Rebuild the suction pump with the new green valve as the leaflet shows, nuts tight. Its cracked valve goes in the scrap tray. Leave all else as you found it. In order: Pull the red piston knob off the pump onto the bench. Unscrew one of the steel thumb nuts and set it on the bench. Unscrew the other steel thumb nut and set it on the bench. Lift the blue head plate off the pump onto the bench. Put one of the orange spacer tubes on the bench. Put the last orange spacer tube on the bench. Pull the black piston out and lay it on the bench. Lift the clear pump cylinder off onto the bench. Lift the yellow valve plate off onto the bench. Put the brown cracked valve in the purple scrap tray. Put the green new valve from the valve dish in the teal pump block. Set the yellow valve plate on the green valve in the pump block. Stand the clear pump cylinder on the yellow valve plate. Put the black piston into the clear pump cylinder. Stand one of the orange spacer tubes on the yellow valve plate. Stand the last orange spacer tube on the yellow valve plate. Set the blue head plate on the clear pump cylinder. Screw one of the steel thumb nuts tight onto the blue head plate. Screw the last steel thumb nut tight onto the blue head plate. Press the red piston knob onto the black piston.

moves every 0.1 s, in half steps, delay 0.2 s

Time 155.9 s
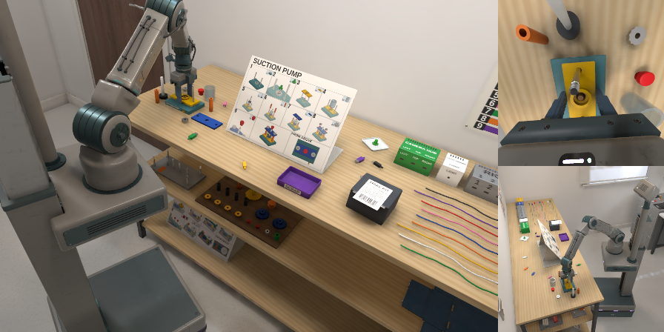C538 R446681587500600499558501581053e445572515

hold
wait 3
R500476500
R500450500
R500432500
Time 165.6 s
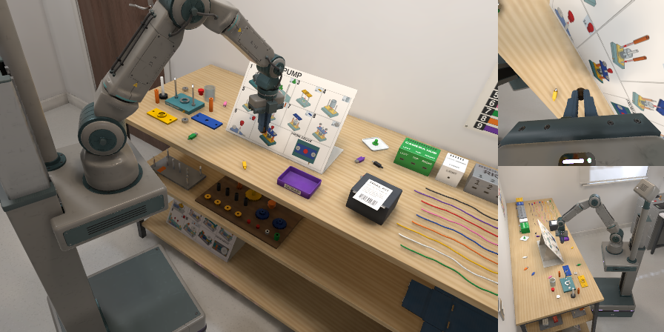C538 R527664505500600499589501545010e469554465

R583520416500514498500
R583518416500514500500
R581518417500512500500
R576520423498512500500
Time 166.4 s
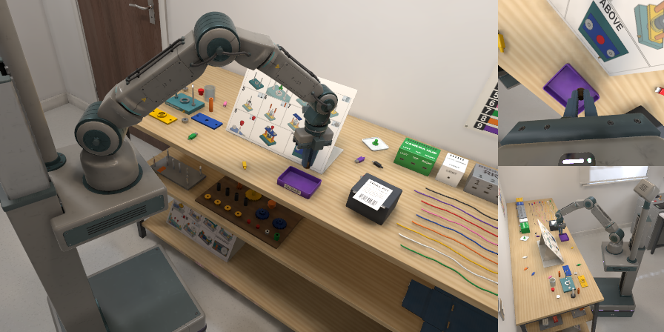C538 R561673471499600499596502528010e488569452

hold
hold
hold
R478512490
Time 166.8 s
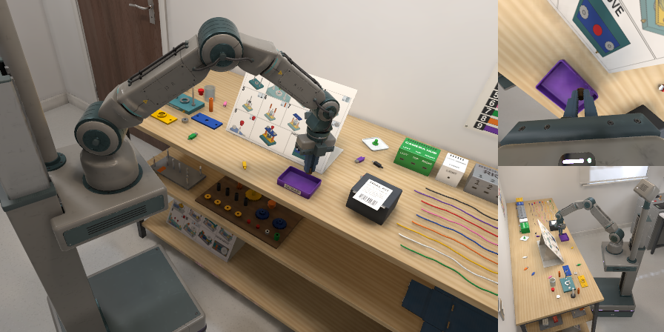C538 R562675469500600499596501527010e489571451

R459526480
R467538482
R487546492
R498538500
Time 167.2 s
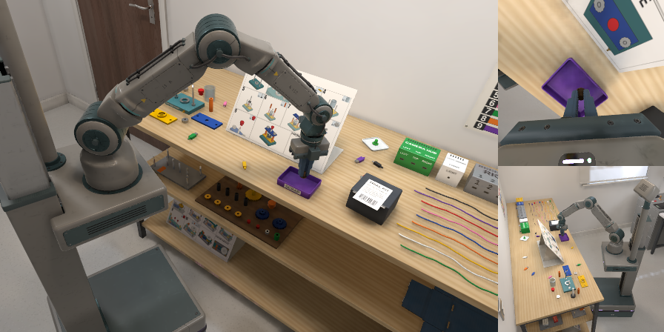C538 R557679467500600499596500528010e488569450

R500522500
R500506500
hold
hold
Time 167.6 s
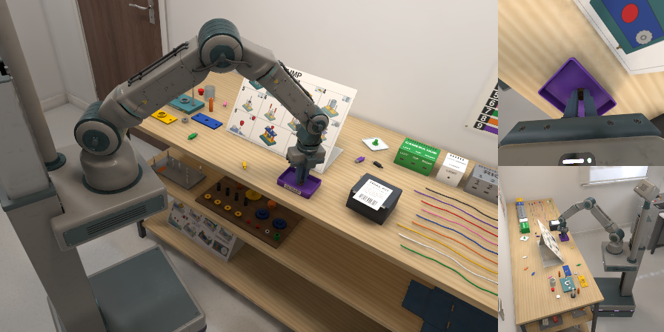C538 R556685466500600499596500528010e489571450

R502500500
hold
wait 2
R500502500500500500512
hold
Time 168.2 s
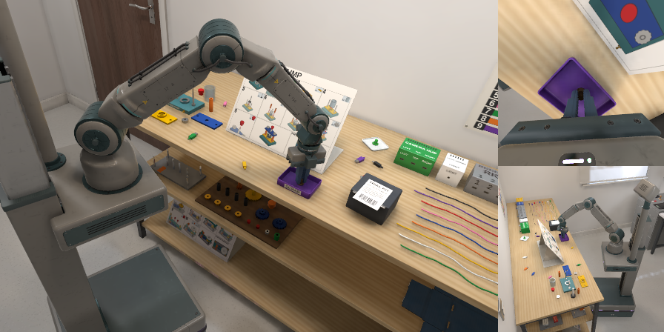C538 R556685466500600499596501528010e490572450

hold
hold
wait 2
R498470500500506500500
R492438500500514500500
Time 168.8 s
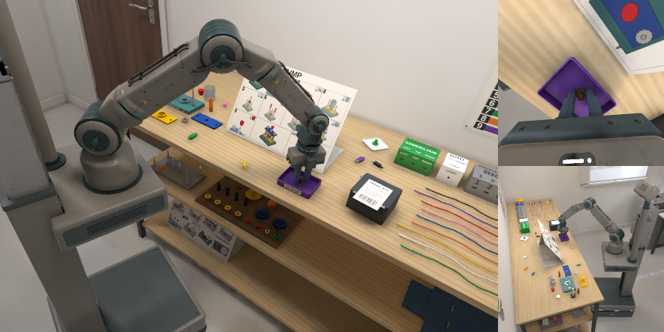C538 R556685466500600499596501528022e490572450

R466420508500534500500
R438422517500552500506
R412440526500560500500
R394460531500558500500
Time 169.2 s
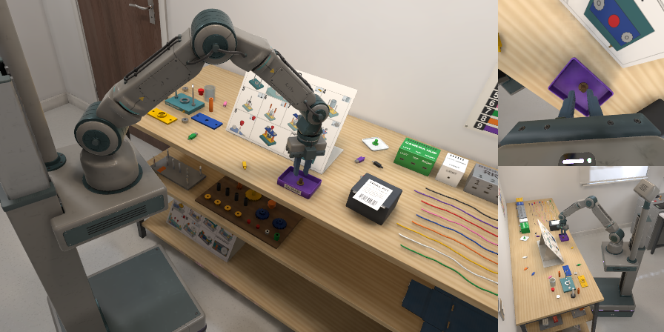C538 R553675467500600499599500515022e484565451

R386472532500556502500
R384474531500556502500
R384476531500556502500
R386476532498554502500
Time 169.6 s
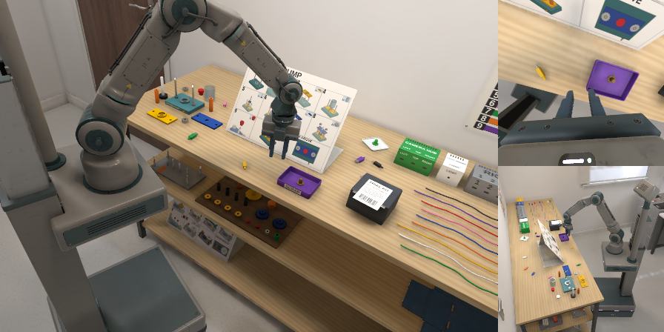C538 R532665473500600499596500472028e466550456

R389476530500554502500
R397480528500552500500
R425496519500540500500
R457510512500528502500
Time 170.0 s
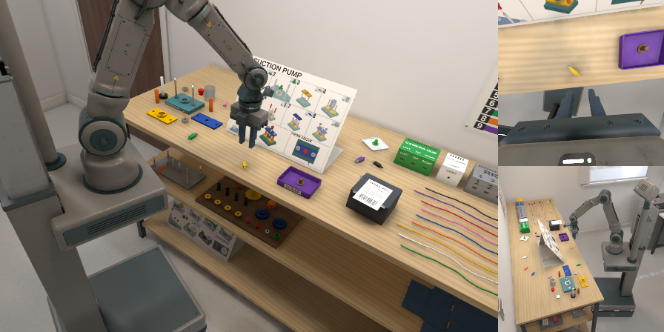C538 R507659480500600499576500435028e447541458

R485514505500516502500
R496510501500508502500
hold
R500502502500500500500
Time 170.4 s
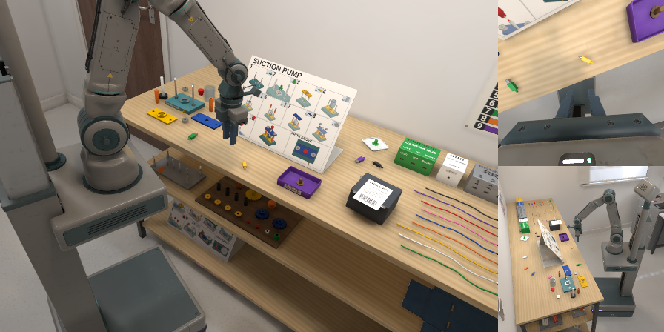C538 R496660483500600499559499420028e440538458

hold
R500500500
hold
B500500496
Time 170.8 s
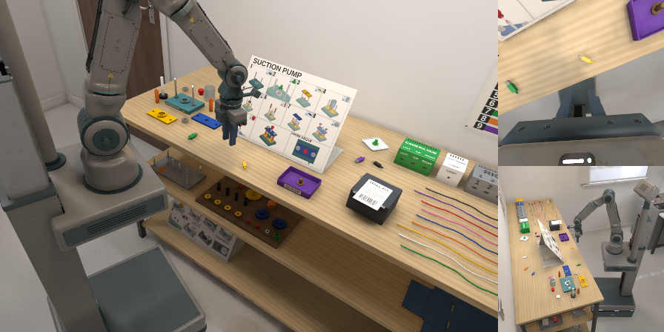C538 R496661483499600499558499419028e440539459

B500500490
B500500482
B500500474
B500500466
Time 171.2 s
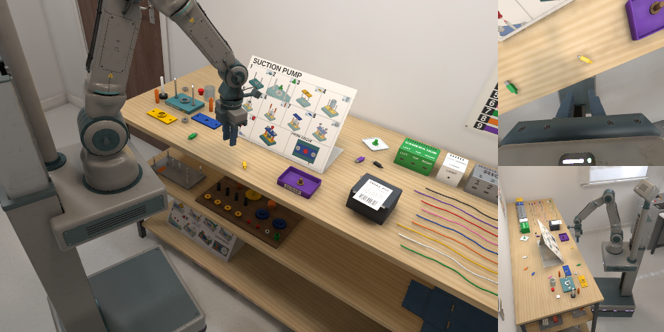C538 R497661482499600499558499418028e441539458

R500500498 B500500460
B500500454
B500500448
B500500443
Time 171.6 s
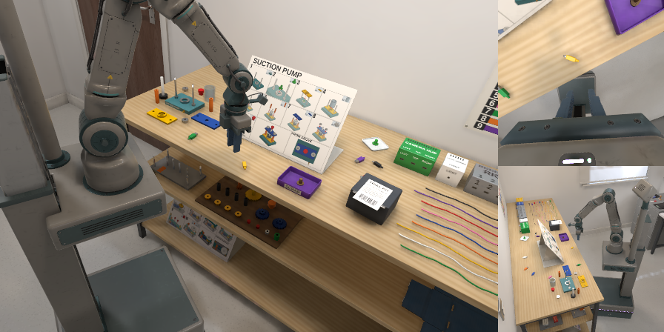C538 R501661472499600499550499413028e442539454

B500500438
B500500433
R500500498 B500500427
B500500424
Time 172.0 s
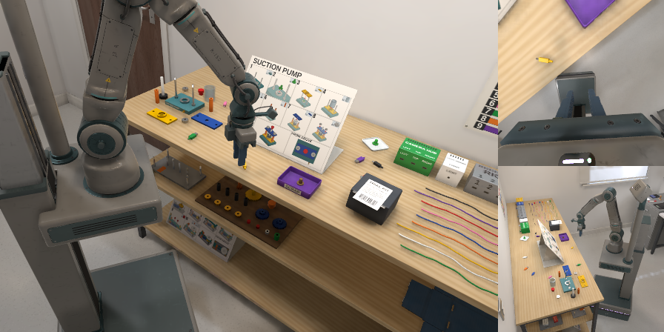C538 R505661455499600499535499406028e445539447

B500500421
B500500418
B500500416
R500500500500502500500 B500500415
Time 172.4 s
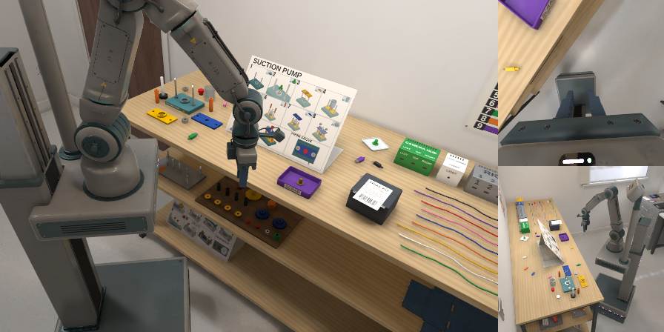C538 R506661432499600499513499401028e446539437

B500500414
B500500414
B500500415
B500500417
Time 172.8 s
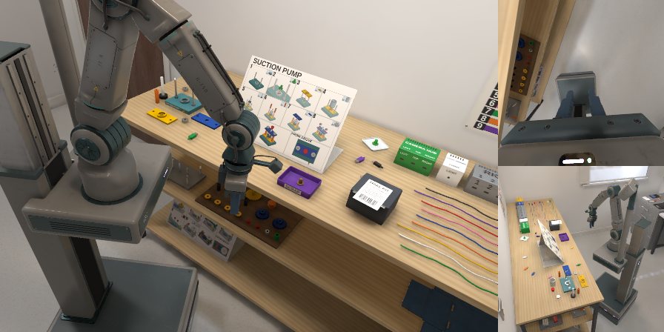C538 R502661405498600500487499401028e445539426

B500500419
B500500421
B501500424
B501500428
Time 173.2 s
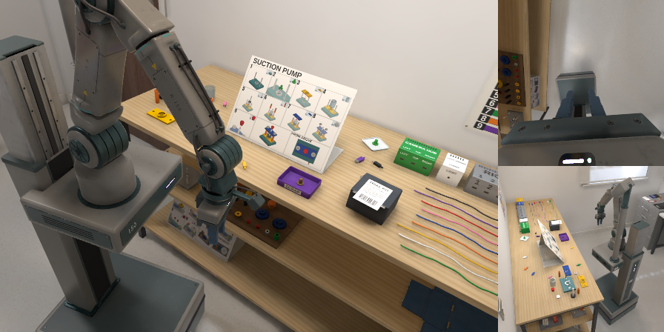C538 R491661382498600500463499407028e441539416

B500500433
B499500438
B500500444
B500500450
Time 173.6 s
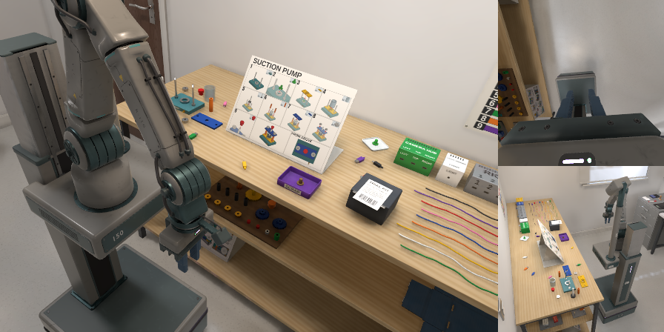C538 R477661363498600500443499418028e435539408

R502500500 B500500456
B500500463
R500500500500498500500 B500500470
R502500500 B500500477
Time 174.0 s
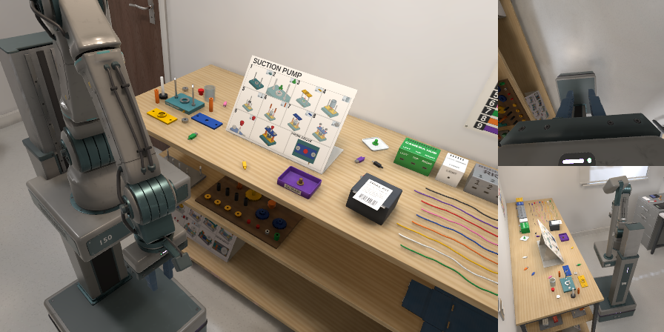C538 R465661353499600501431499427028e430539403

B500500483
B500500491
B502500497
B509500500
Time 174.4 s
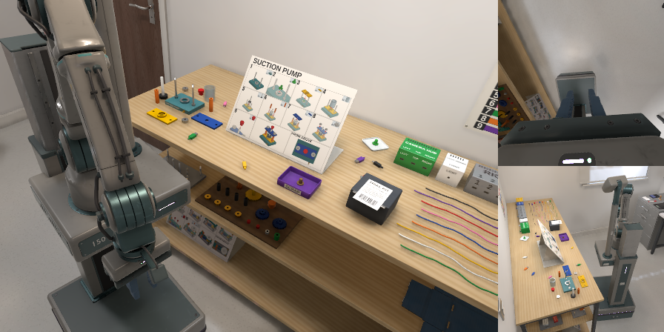C538 R458661348499600501427499432028e428539401

B519500501
B530500501
B541500500
B549500500
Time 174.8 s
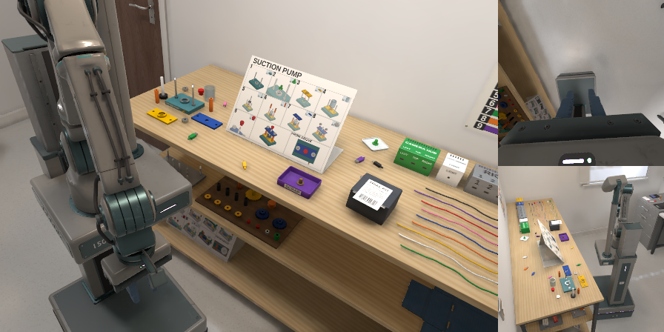C538 R460660346499600500426499432028e430539398

B556500500
B561500500
B565500500
B567500499
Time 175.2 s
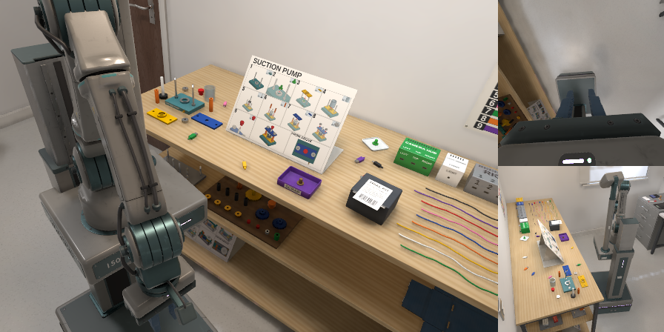C538 R474660331499600501426499432028e444539383

B567500499
B566500500
B562500500
B557500500
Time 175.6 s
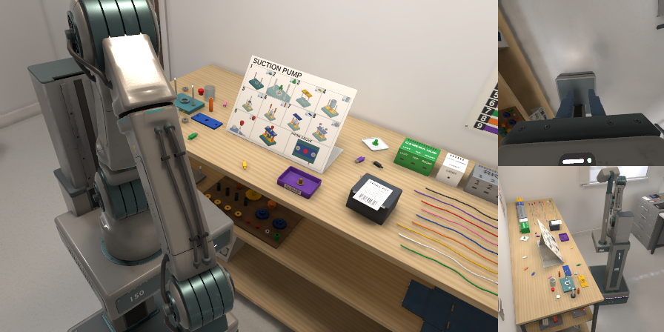C538 R493661309499600501426499432028e463539362

B550500500
B542500500
B532500500
B522500500
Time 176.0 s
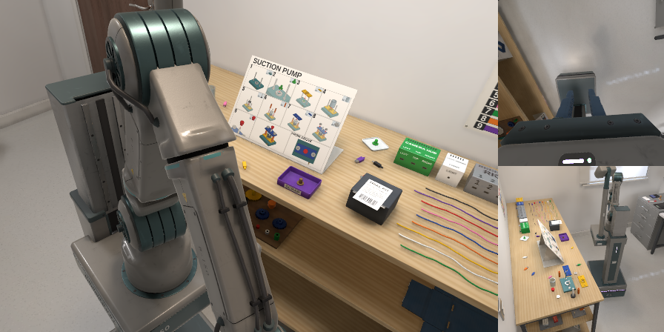C538 R510661291498600501426499432028e480539343

B511500500
B503500502
B501500507
B503500514
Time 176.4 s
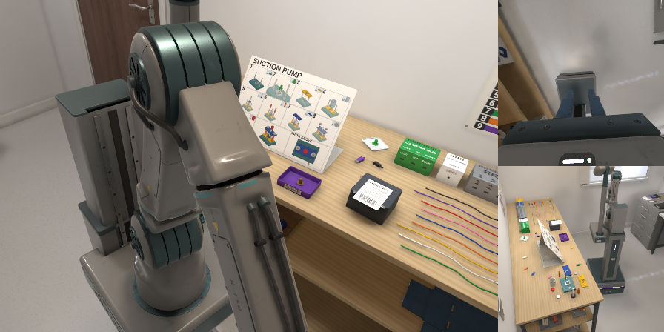C538 R517661283498600501426499433028e487539336

B506500521
R502500500 B508500527
B510501533
B512501538
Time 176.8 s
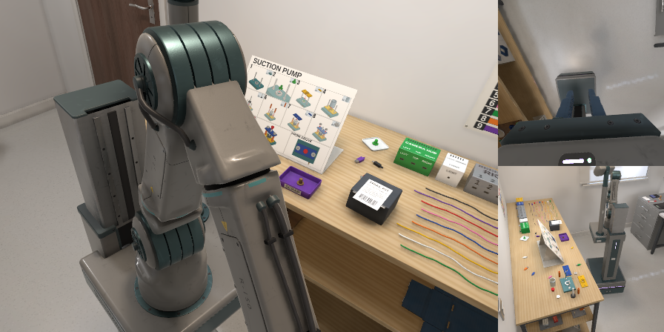C538 R521661284499600501429499430028e489539336

B514501543
B515501548
B516501554
B518501559
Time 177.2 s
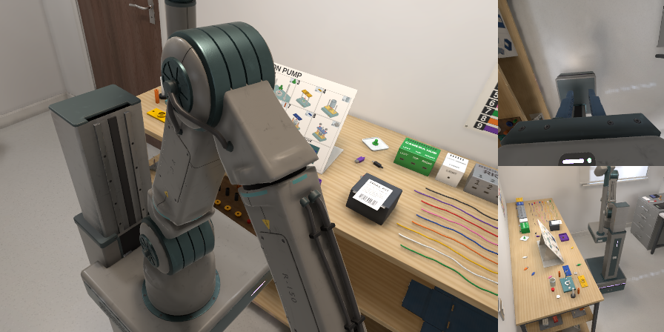C538 R534660288499600500437499422028e497539336

R502500502 B520501564
B521502568
B522502571
B522502574
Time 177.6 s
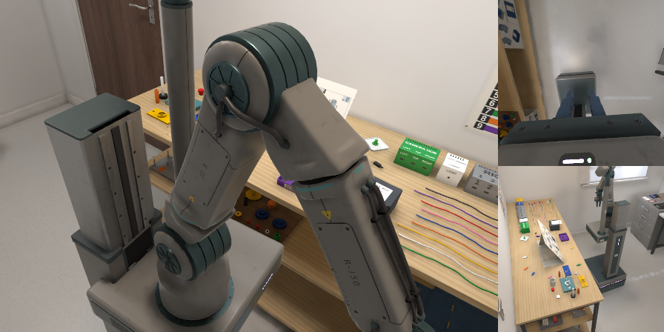C538 R554660297498600500451499413028e508539337

B523502576
B524502579
B525502581
B526502583
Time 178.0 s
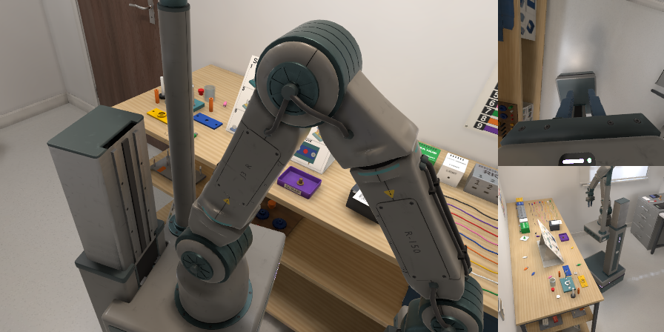C538 R575660314498600500472499404028e522539342

B526502585
B526502585
B526503585
B526503585
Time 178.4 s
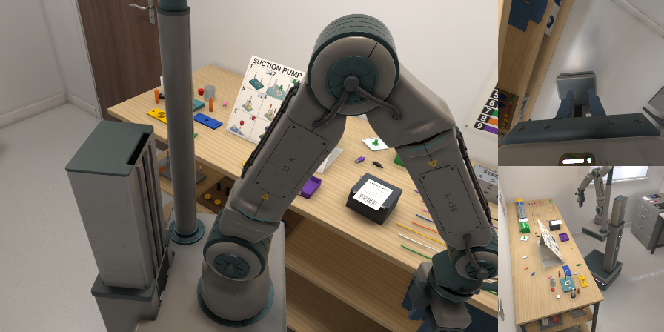C538 R595661337498600499497499400028e536539351

B525502583
B525502580
B524502579
B524502579
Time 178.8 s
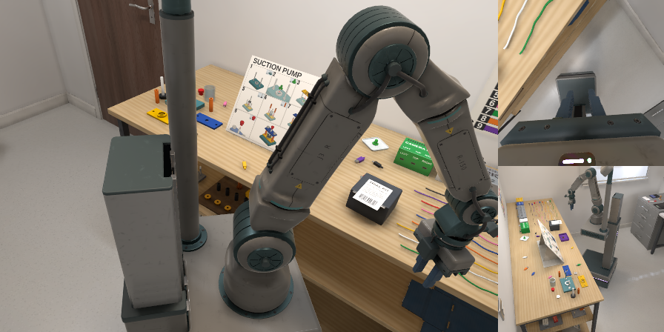C538 R608661365499600499523499403028e547539364

B523502575
B522502572
B520502568
B519502564
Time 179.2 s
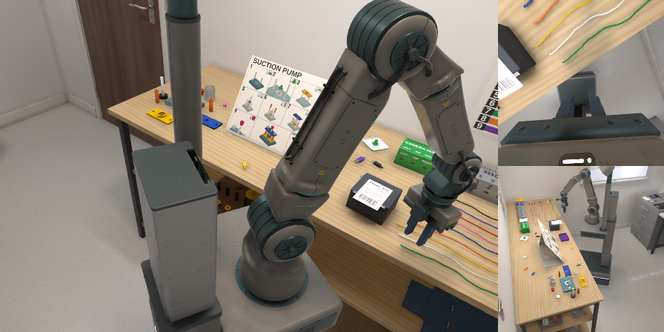C538 R614661393499600499545499411028e555539378

B518502559
B517502554
B515502549
R500500498 B513502544
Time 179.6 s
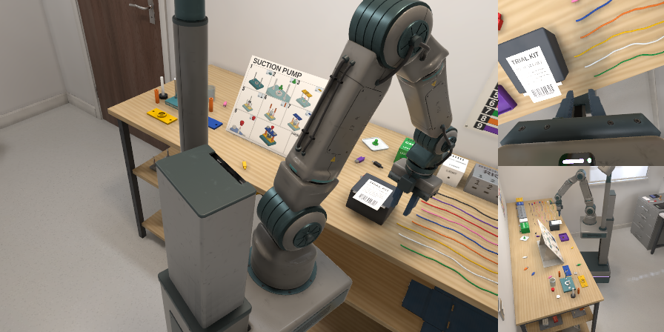C538 R613661417499600499562499421028e558539390

B512502539
B510501533
B508501527
B506501521
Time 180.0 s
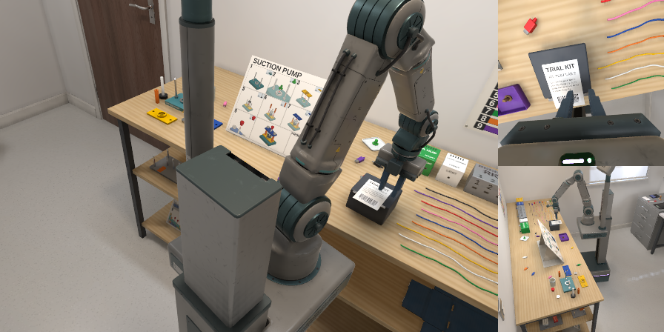C538 R610661433499600498572499431028e559539399

B504501516
R502500498 B502501509
hold
hold
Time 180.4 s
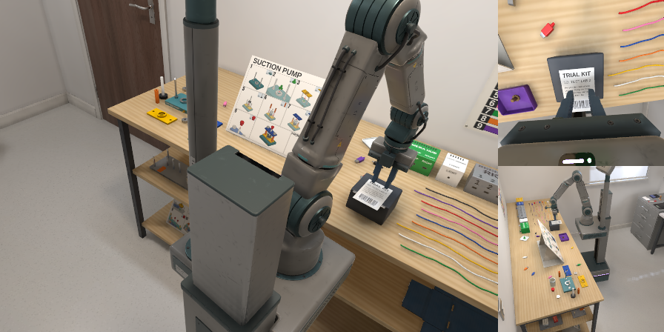C538 R608661441500600498576499435028e560539404

hold
B502500504
B508500515
B514500527
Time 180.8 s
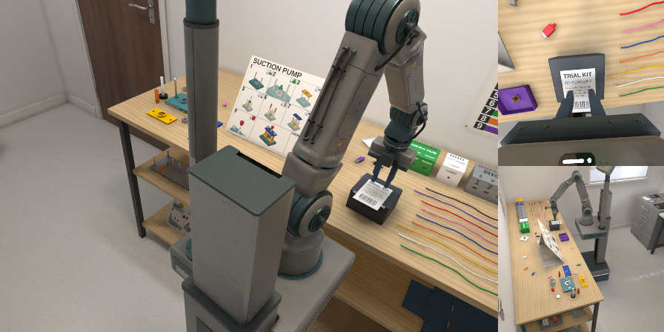C538 R608661441500600498577499436028e560539404

B515500529
B510500516
hold
hold
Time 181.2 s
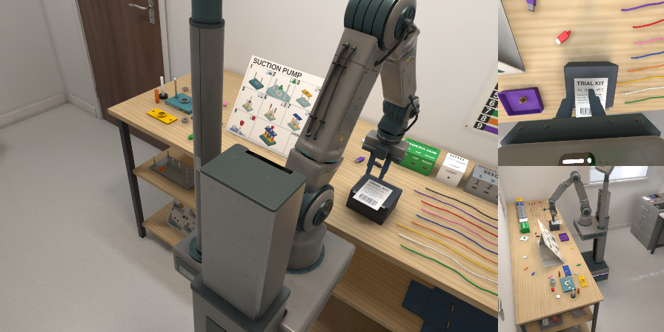C538 R606661451500600498581499442028e560539410

hold
hold
R503500505 B500500500
R516500532
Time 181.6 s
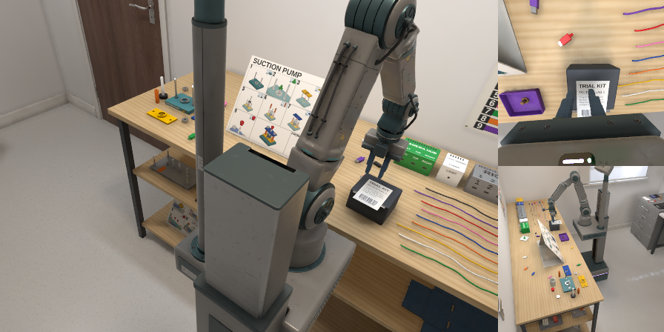C538 R606661451500600498581499442028e561539411

R531502563500498500500
R545504588
R552504601500498500500
R553506608502498500500
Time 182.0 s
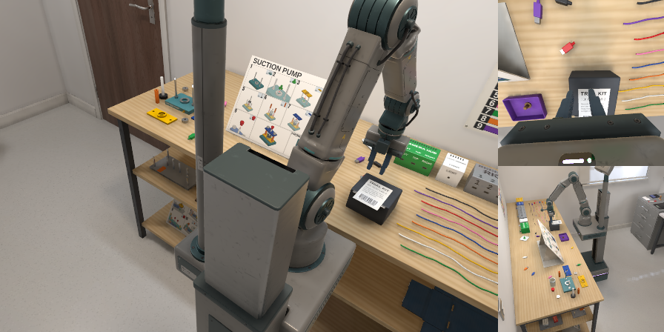C538 R610661458500600498581499442028e564541415

R551510609502496500500
R549514609
R546518610502498500500
R544524612
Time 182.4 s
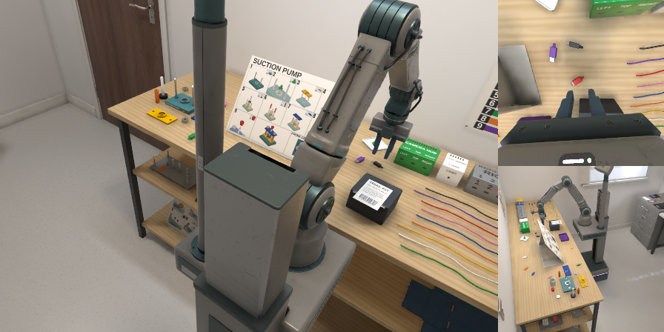C538 R621662480499600498583500443028e574550429

R544526610
R543530610
R539534609
R535538608
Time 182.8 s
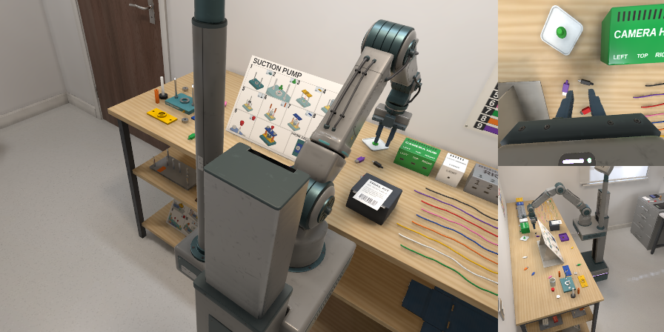C538 R631667504499600499583500444028e583565445

R532538600
R525530574
R515518548
R509508526
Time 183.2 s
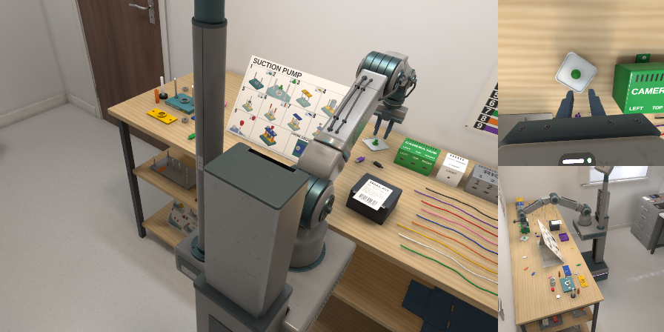C538 R638674527499600499583500444028e590589460

R506506513
hold
hold
hold
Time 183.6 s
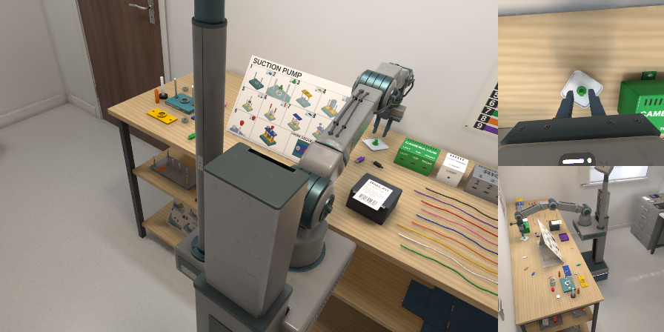C538 R641677534499600499583500444028e591600465

hold
R494514489
R489530482
R490532486
